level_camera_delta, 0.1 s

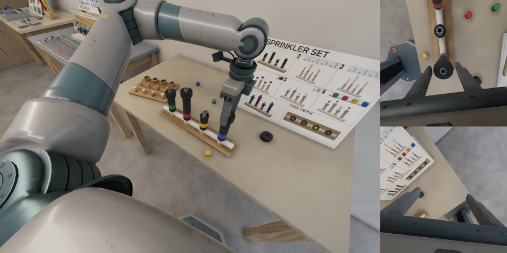R 566 144 240, 0 100 0, 9 0 -100, 128. L 141 380 367, 0 100 0, 58 0 81, 66. Base. Camera 563, 0 77 64, 100 0 0

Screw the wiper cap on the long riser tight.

R500500500 L500500500500500500478 B500500500
